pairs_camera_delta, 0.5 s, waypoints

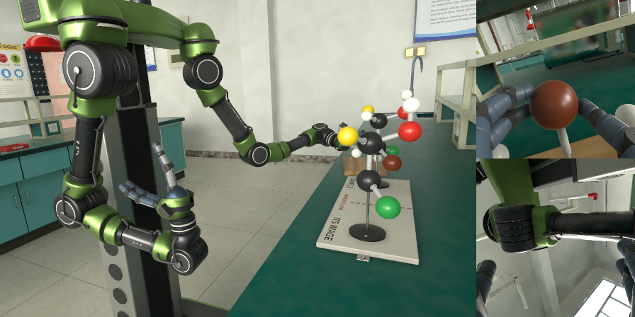R -228 24 714, -69 -72 9, -63 65 43, 126, tips 0 -75 146, 12 74 147, -12 74 147. L 547 -67 1216, 91 3 -42, -36 56 -74, 44, tips 0 30 144, 12 -31 147, -12 -31 146. Base. Camera 1197, -7 -97 -23

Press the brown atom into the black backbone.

R: position x=+0 y=+0 z=+0 | L: position x=-1 y=-19 z=-4 rotation rx=+0.0 ry=+0.0 rz=-0.1 grip=-15 thumb thumb_x=+0 thumb_y=-25 thumb_z=-9 index index_x=+0 index_y=+21 index_z=-6 middle middle_x=+0 middle_y=+21 middle_z=-6 | base forward=+0 left=+0 turn_left=+0.0
